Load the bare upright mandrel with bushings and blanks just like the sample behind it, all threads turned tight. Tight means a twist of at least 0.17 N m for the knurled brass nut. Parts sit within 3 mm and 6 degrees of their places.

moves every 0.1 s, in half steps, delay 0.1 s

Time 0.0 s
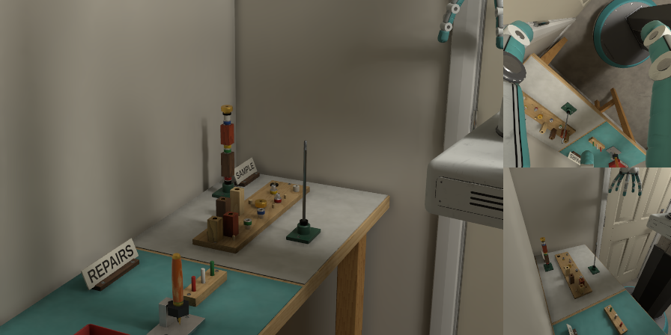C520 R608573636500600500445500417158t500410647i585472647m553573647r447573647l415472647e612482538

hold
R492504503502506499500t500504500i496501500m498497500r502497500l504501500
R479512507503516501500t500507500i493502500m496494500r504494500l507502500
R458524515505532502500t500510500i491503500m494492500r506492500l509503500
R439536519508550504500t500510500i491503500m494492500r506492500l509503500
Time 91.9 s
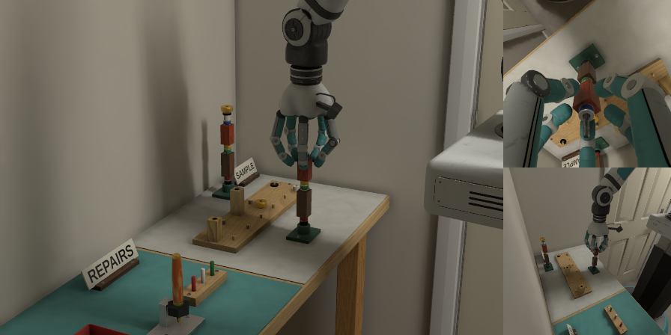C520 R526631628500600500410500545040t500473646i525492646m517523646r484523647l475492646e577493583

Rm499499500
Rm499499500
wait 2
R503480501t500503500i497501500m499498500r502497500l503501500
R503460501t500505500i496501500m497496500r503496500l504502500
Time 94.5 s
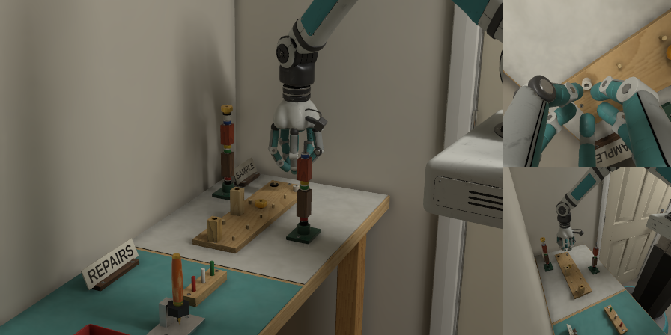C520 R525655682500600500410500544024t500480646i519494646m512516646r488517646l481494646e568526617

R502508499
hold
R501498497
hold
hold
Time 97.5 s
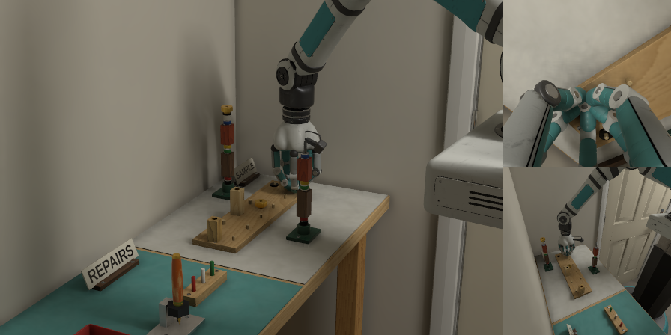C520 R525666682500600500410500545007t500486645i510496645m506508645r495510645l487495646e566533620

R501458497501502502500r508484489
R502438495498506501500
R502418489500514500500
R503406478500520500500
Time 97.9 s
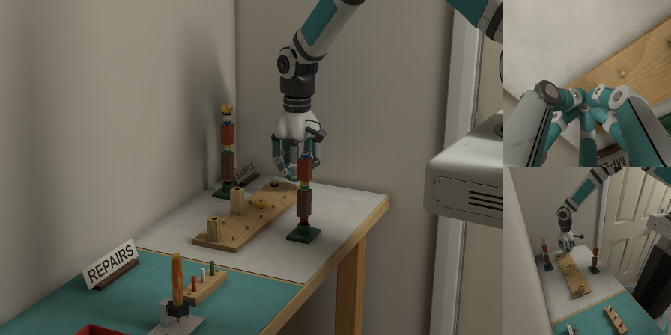C520 R525655681500600500412500548006t500486645i510496645m506507645r494510646l486495646e569524616

R499402462500522500500
R501406449500524500500
R501416436500526500500
R502426427497528499500
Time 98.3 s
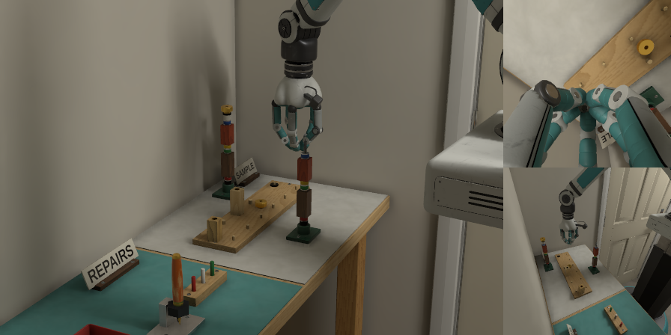C520 R525635673499600501422499563006t500486645i510496645m506507645r494510646l486495646e573508605

R503436416497528499500
R502444410498526501500
R503454406498526501500
R504462403500526500500
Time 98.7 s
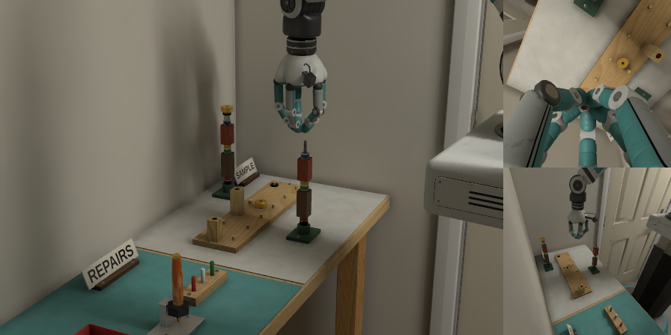C520 R525623656500600500435499576006t500486645i510496645m506507645r494510646l486495646e578498594

R502472402499524498500
R502480404497520499500i485506490m490488491r508483489l520505488
R503492425498514501500
R504502450498510501500
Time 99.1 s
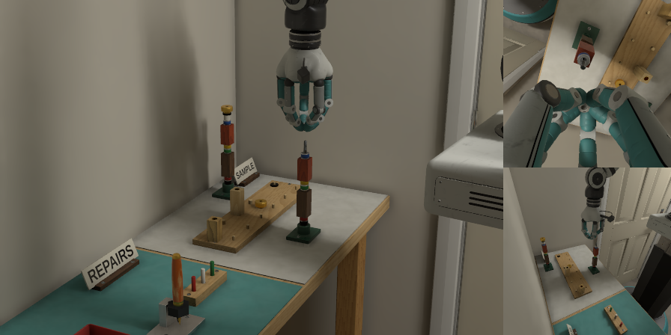C520 R525616635500600500450500586006t500486645i510496645m505508645r494509646l486495646e583490580

R502504476
Rt500510495i488505492m493490492r507485490l517506489
Rt500508496i490504494m495492494r505488492l515506491
Ri490503494
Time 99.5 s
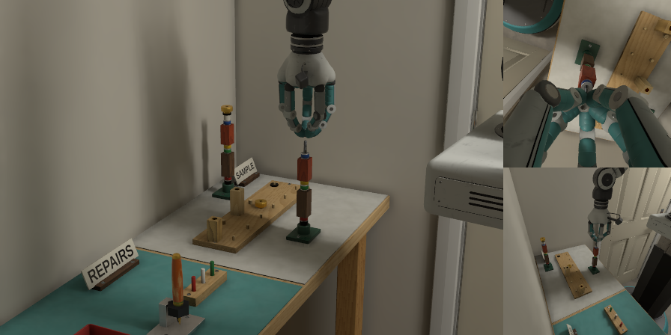C520 R526617628500600500453500589007t500486645i510497645m505508645r493509646l486494646e584489577

Rr506488492
hold
hold
hold
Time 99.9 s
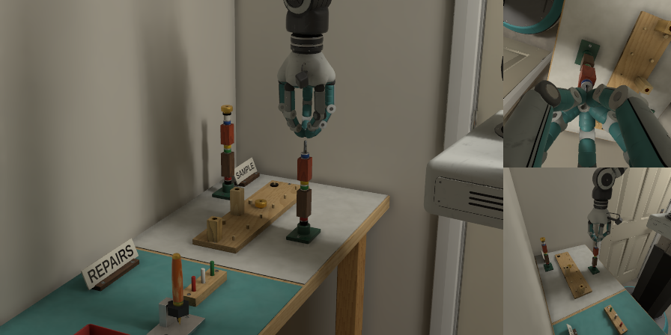C520 R526617628500600500453500588007t500486646i510496645m505508645r493509646l486495646e584489577

hold
R503500501
R501504502
R497508503
R498508501
R502506499
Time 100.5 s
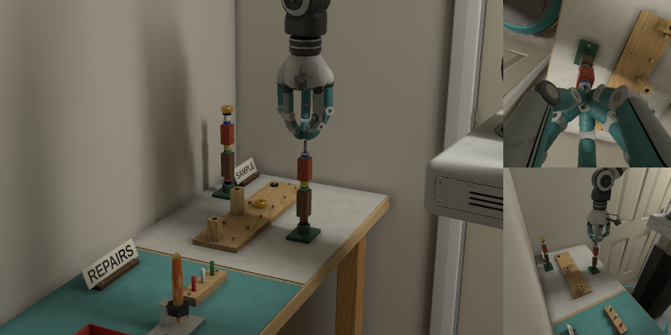C520 R525618629500600500453500588007t500486646i510496645m505508645r493509646l486495646e583489578

R504508499
R502508499
R503508501i490503495m496492495
R503508501
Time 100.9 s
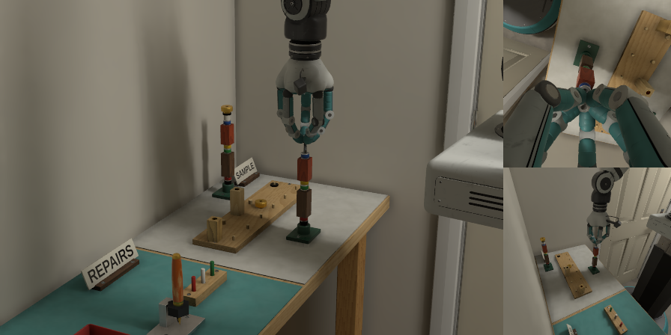C520 R525620629500600500453500588007t500486646i510496645m505508645r493509646l486495646e582490579

R502508499i490503494
R502508499
R502510499m495493495
R503510501503502501500
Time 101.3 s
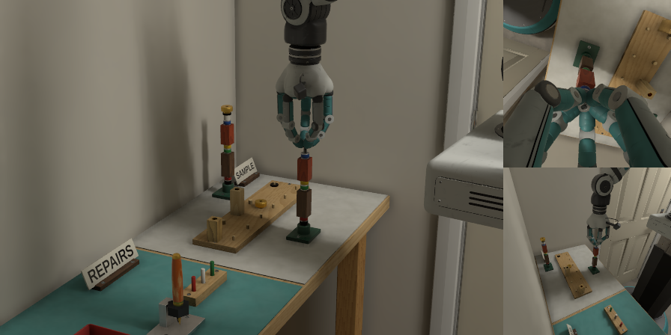C520 R525622629500600500453500588007t500486646i510496646m506508645r493509646l486495646e581490580

R503508501
R502508499500500500500
R502508499t500510494i488504493m494491494r507486491l517506489
R501510502t500509495i490504494m495493495r506488492l515506490
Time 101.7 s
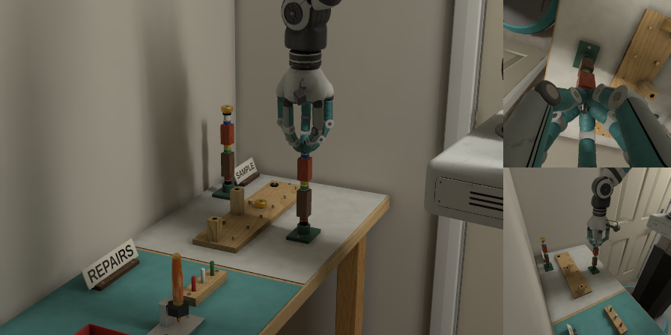C520 R525625629500600500454500589007t500486646i510496646m506508645r493509646l486495646e580491580

hold
R502498499t500510494i489504493m494492494r506487491l517506490
Rt500511493i487504492m493490493r507486490l518506489
Rr507485490
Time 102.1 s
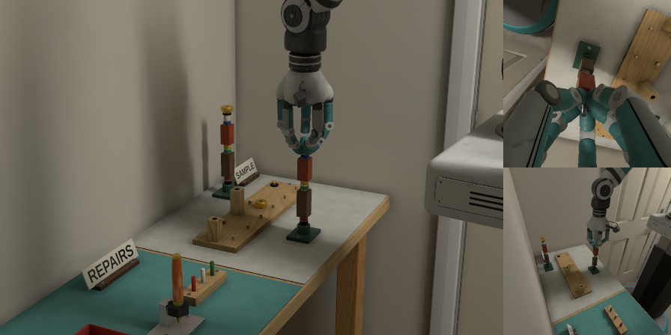C520 R525625629500600500454500589007t500486645i510496646m506508645r494509646l486495646e580491581

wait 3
R503500501l519507488
R503502501t501513493i485505490m492488491r509483488l521507486
hold
hold
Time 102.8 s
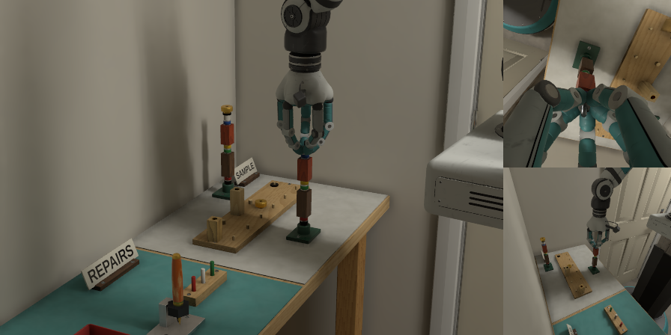C520 R525626629500600500454500589007t500486645i510496645m506507645r494509645l487495646e580491581

Rt501509495i495502497m494492494r506487491l511504494
Rt500489504i515495505m507510505r493505503l487496505
Rt500459509i560481507m522531509r475531508l449484507
R502502499t500438505i585473495m542559504r463551505l412472491
Rt500441497i583474479m538552498r466549501l417474480
Rt500464493m527537492r478533496
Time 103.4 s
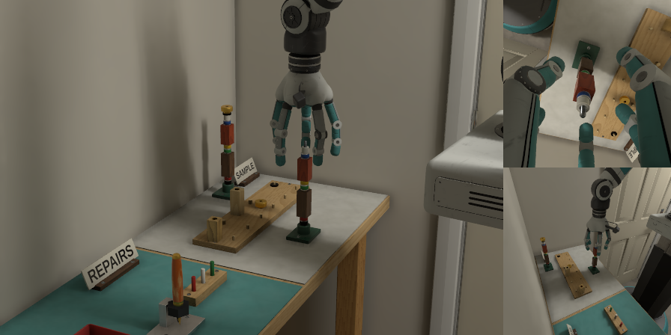C520 R525626629500600500454500589100t500437654i574475652m534547655r467544654l424475651e580492581

Rm513518493r485521493
Rt500494498i510497492r491512495l492498493
Rt500497499i505498496
Rt500497499m501501500l496499496
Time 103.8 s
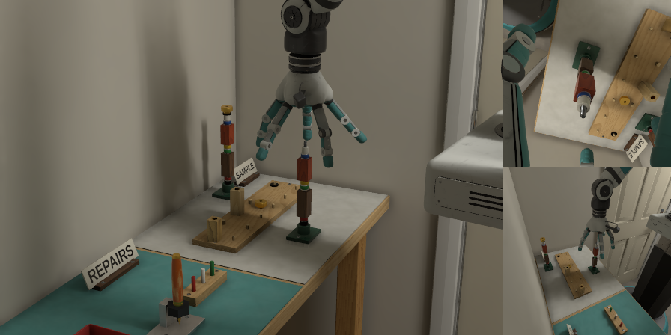C520 R525626629500600500454500589158t500412647i611464631m552572647r448571647l391465633e580492581

hold
R503488501t500507500m498497500r502497500
R503470501t500512500m495494500r504494500
R500466513t500512500m494492500r506492500
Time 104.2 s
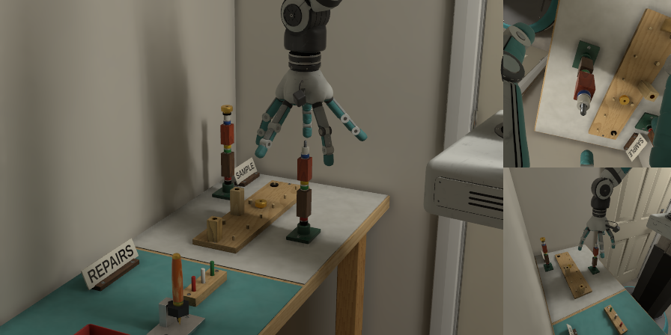C520 R525624629500600500454500589157t500415647i613463629m552571647r449570647l390465632e580491581

R497476535500502500500t500509500m494491500r506492500
R492492562500504500500t500506500m494491500r506492500
R485504586500504500500t500504500m494491500r506492500
R484514599500504500500t500504500m493491500r507491500
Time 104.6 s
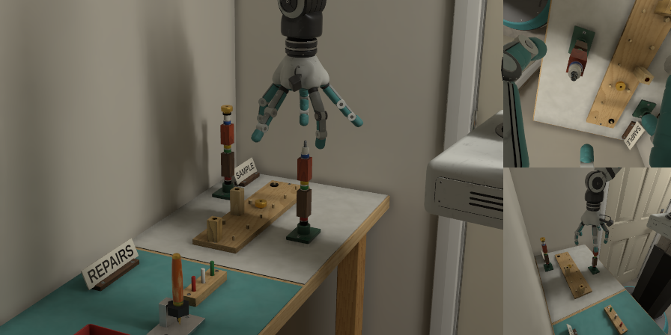C520 R523620639500600500455500590132t500427647i613463629m544560647r456560647l390465632e580492583

R484522601501506502500t500505500m493491500r507491500
R484526599501506502500t500506500m493491500r507491500
R485532596t500507500m494491500r507491500
R484540594502502499500t500508500m494491500r507491500
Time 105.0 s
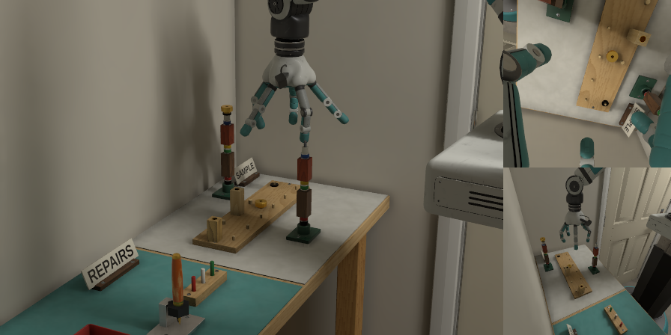C520 R518626661500600499459500591109t500433647i613463629m536549647r464549647l390465632e574502596

R486548592t500508500m493491500r507491500
R487556585501502502500t500508500m493491500r507491500
R487566577t500508500m493490496r507490496
R488576563t500509500m493490492r507490492
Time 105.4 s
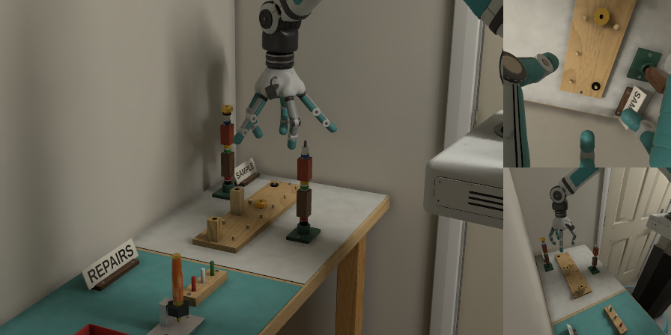C520 R514640683500600499460501592081t500444647i613463629m527537646r474537646l390465632e566523614

R491584548t500510500m493491489r506491489
R496576531t500510498m494492490r506492490
R499556515t500511494m494492493r506492493
R499536504t500511490m494492496r506491496
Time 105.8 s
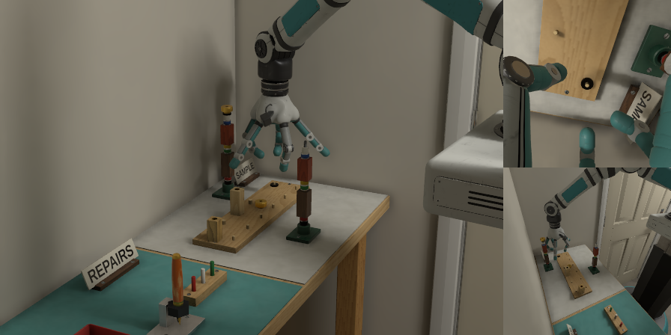C520 R513655690500600499460501592057t500455646i613463629m519526635r481527635l390465632e564536620

R500524500t500511488m495493499r505493499
R501512497t500510492
R501504497t500510496
Rt500508499
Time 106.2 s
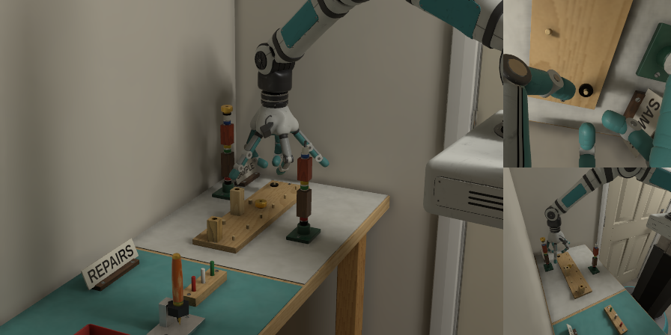C520 R513660691499600500460500592035t500470634i613463629m514519633r486519633l390465632e563540622

Rt500502500m500499499
Rt500495500i499501501m499498498r501498498l498499498
Rt500502500i500500499m500500499r500500499l496498496
Rt500504499i501500499m500501500
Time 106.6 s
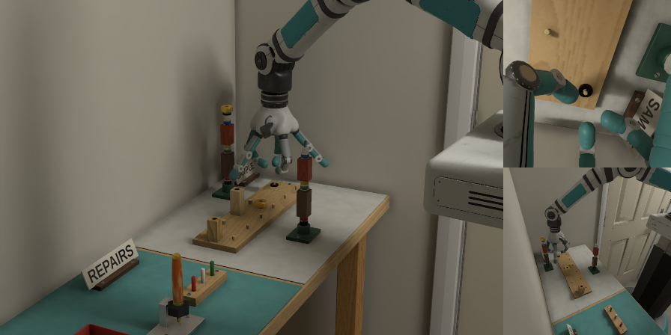C520 R513660691499600500460500592032t500472633i612464630m513518632r487518632l390465632e563540621

Rr499501501
Rl498500498
Rl499500499
hold
Rl498499498
R501500497
R501510497
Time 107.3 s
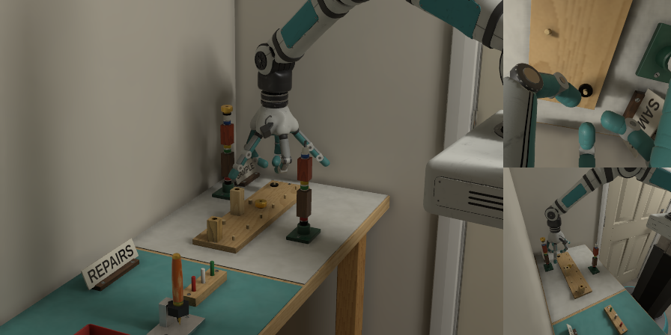C520 R513660691499600500460500592030t500477632i613463629m513519632r486519633l388464630e563540621

R501524497501500497500l500500499
R501532497
R501532497l500500499
R503526497l498499498
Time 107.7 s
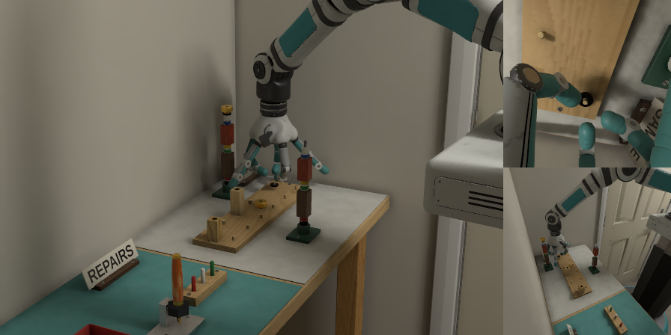C520 R513665691501600500460500592030t500477632i613463629m513519632r486519633l390464632e562544622

R504518499l498499498
R502508499
R500502500l496499496
Rl496499496
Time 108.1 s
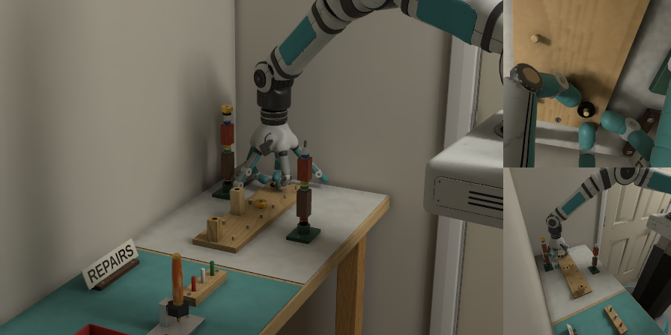C520 R513669691501600500460500592030t500477632i613463629m513519632r486519633l391464632e561547623

R501500497t500503500m499498501r502497500l497499497
Rt500505500m498496501r503496500l497499497
Rr503496500
Rt500504500m497496500r503496500
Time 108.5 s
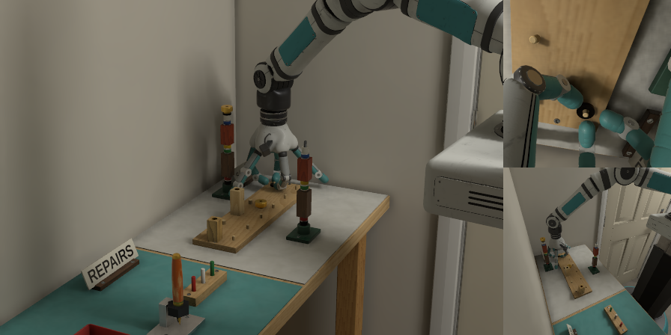C520 R513669691500600500460500592024t500480632i613463629m512516633r488516633l390464632e561547623

Rt500504500m497496500r503496500
Rt500504500m497496500r503496500
Rt500505500m497496500r503496500
Rt500499500m497496500r500500499
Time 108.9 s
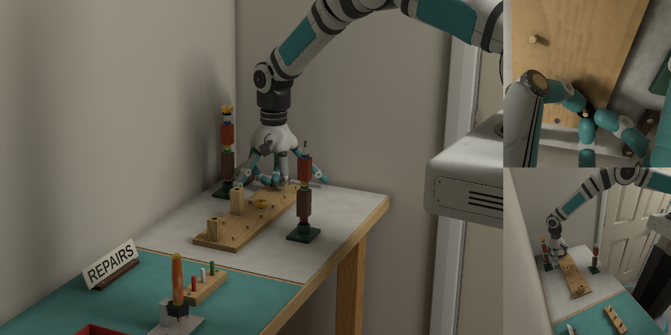C520 R513669691500600500460500592014t500484633i613463629m509512633r491512633l390464632e561547623

Rt500501499m499499499r501499499
Rt500503497i497501502m498498497r502497497l499500499
Rt500505497i494502505l502501501
Rt500504498i494502505l503501503
Ri495502504l503501503
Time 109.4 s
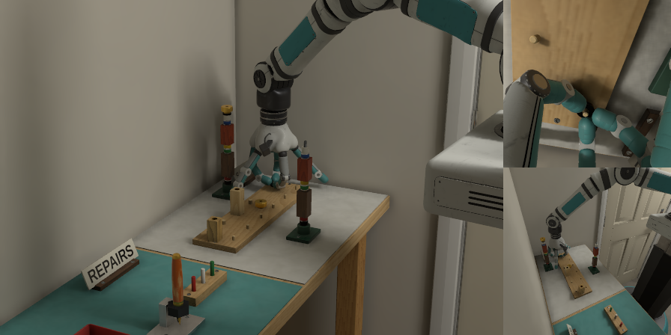C520 R513669691500600500460500592013t500485632i610464631m508511632r491512633l392465633e561547623

Ri494502504r502496498
Ri494502504l502501501
Rt500504497i495501504m499497498l503501502
Ri496501503l502501502
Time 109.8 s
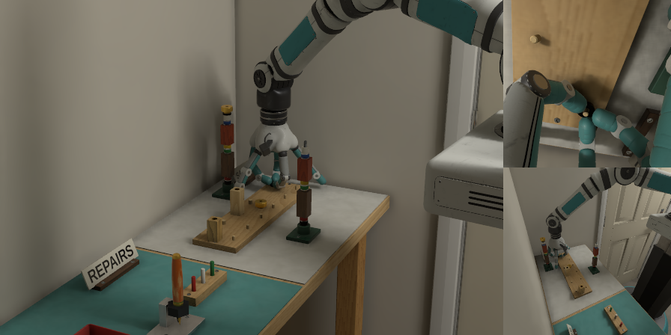C520 R513669691500600500460500592013t500485632i603467636m508511632r491512633l396466637e561547623

R502496499i495502503l501500500
R502488499i494502504
R502482499i494502503l501500500
R501478497i495501503l505502503
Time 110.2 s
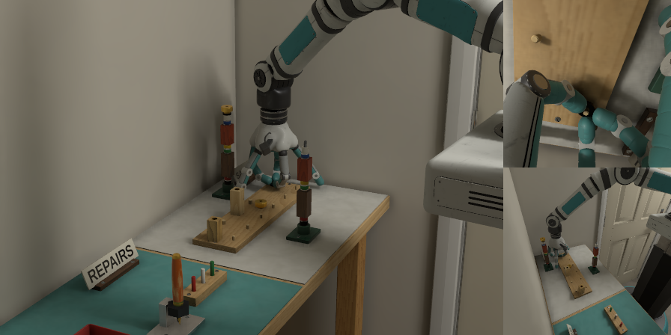C520 R513668691501600500460500592013t500485632i598468640m508511632r491512633l401468640e561546623

R501464497i495502503r503496497l507502504
R501442497
R501418497i496501502l504501502
R504400492l504501502
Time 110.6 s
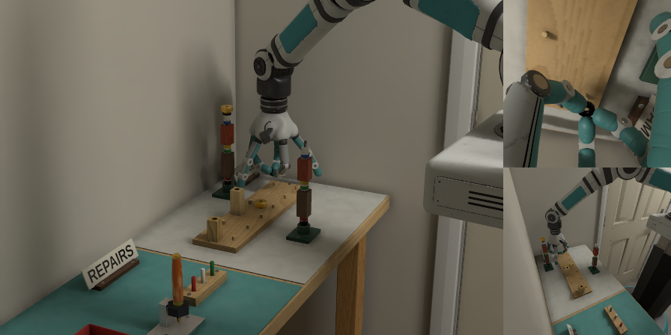C520 R513660690500600500460500592013t500485632i592470644m508511632r491512633l406469643e562541621

R505392485
R505392473
R509402454498496501500
R513416434498490501500
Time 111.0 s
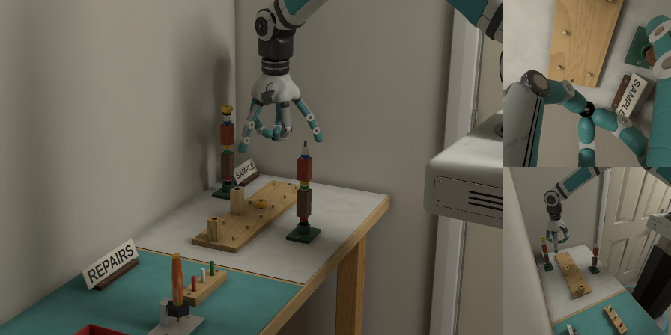C520 R513638687500600501460499592012t500485632i590471645m508511632r491512633l410470645e566525615

R517436420499482498500
R516454414499470498500
R517470416500464500500
R518478419498462501500
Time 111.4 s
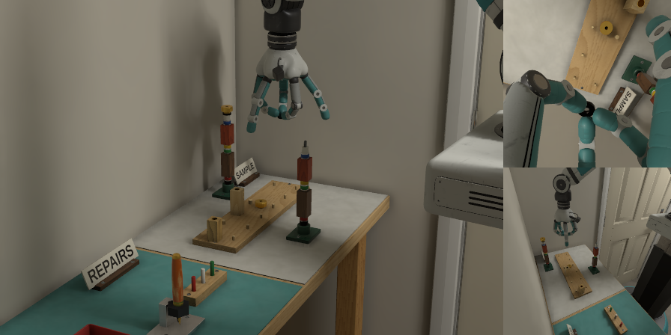C520 R517623671500600501447500585012t500485632i590471645m508511632r491512633l410470645e571508603

R517484422497462499500
R516488424499462498500
R516492424499462498500m498498499l501501500
R518492424498462501500
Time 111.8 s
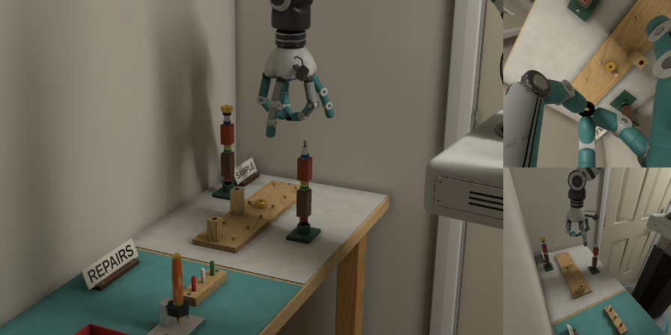C520 R520620654500600501425500566012t500485632i590471645m508511632r491512633l410470645e576498592

R519494421498464501500
R519496415500464500500
R516500424500468500500
R512504445497476499500
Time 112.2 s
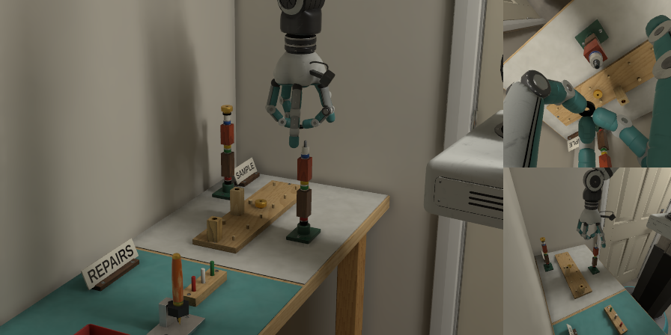C520 R524619634500600501408500539012t500485632i590471645m508511633r491512633l411471645e582490580

R508508470497486499500
R504504488
hold
hold
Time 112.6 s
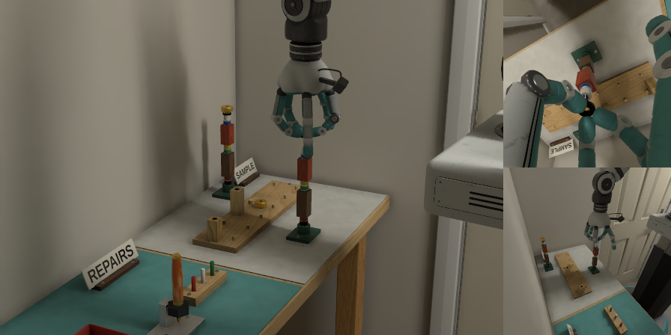C520 R525620628501600500405500531012t500485632i590471645m508511633r491512633l411471645e583490578

R504498501
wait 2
R503500501
Rt500504498m497498497r503496496
R504498501
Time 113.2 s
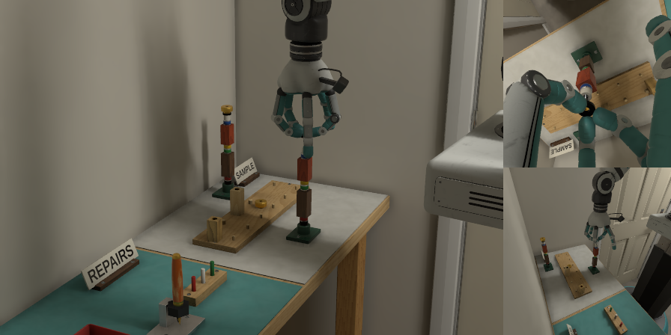C520 R525620628501600500405501531012t500485632i590471645m508511633r491512633l411471645e583490578

hold
hold
R503500501
R501504502501500502500
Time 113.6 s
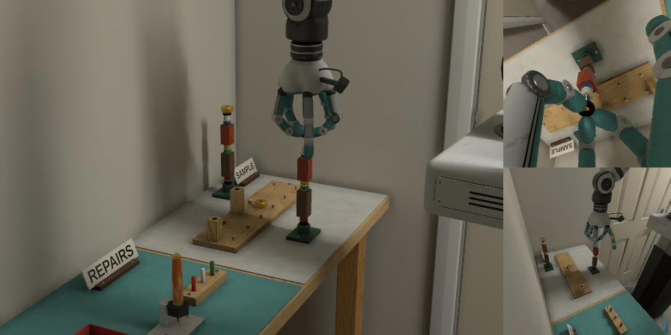C520 R526620628501600500405501531012t500485633i590471645m508511632r491511633l411471645e583490578

R501508502
R501508502
R503508501
R502508499
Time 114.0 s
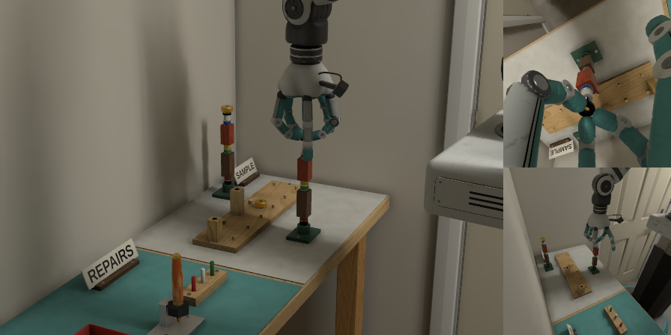C520 R525622629500600500405500531012t500485633i590471645m508511632r491511633l411471645e582490579

R502508499
R502508499t500505496m499498499r502497498
R503508501
R503508501
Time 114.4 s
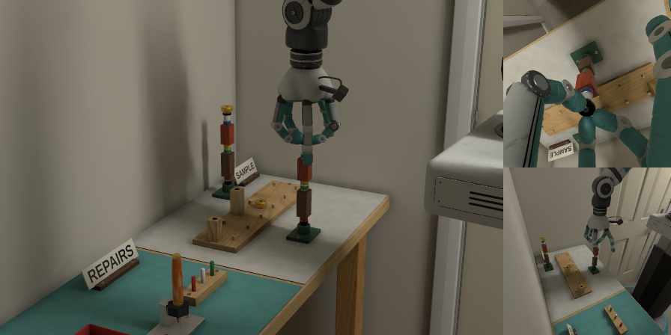C520 R525624629500600500405500531012t500485633i590471645m508512632r492511632l411471645e581491580

R502508499
R502504499
hold
hold
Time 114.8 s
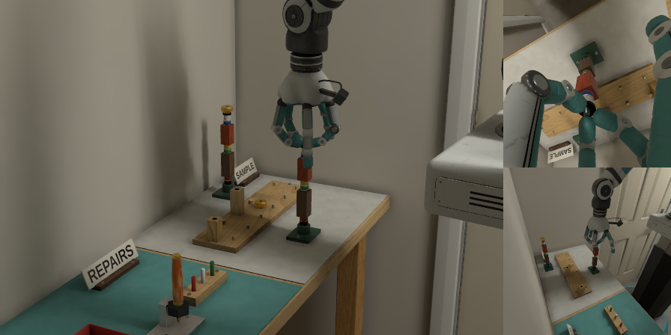C520 R525626629500600500405500531013t500485632i590471645m508512633r492511632l411471645e580491581

Rt500502499m500498500r500498500
Rt500490508i498501501m509511510r492511510l501500501
Rt500465518i497501501m523531518r477531518l502500501
Rt500439516i497501502m534547516r466547516l503501501
Rt500441506i497501501m532545505r468545506l503501501
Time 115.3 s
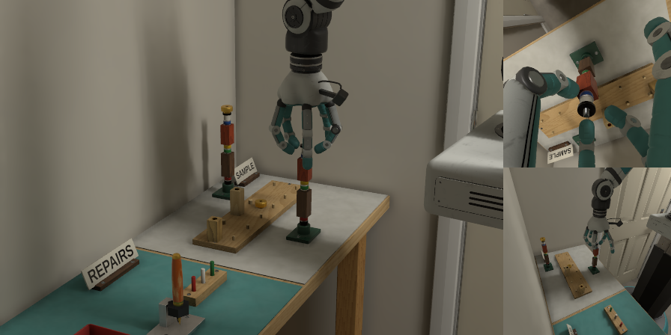C520 R525626629500600500405500531058t500463647i588471645m522530648r478530647l412471646e580491581

Rt500464498i498501501m522531497r478531497
Rt500481496m513519495r486519495
hold
hold
